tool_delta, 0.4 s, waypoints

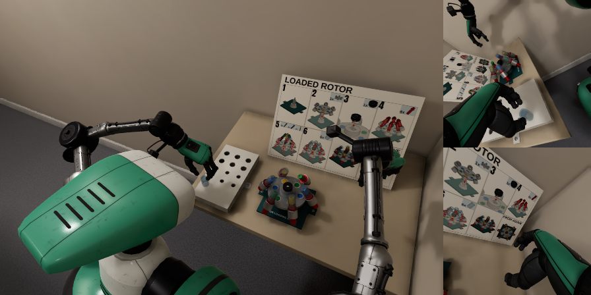R 321 660 463, 0 100 0, 76 0 65, 59, tips 15 10 124, 24 83 126, 6 84 125, -10 40 66, -21 39 59. L -158 744 573, 0 100 -1, -95 1 33, 27, tips 15 -26 124, 24 -68 126, 6 -68 126, -10 -40 66, -21 -39 60. Base. Camera 806, -9 73 67, 99 12 0

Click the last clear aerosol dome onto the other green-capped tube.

R500500500500500500501t500500500i500500500m500500500r500500500l500500500 L499501517499500500499t500499501i500502500m500502500r500500500l500500500 B500500500
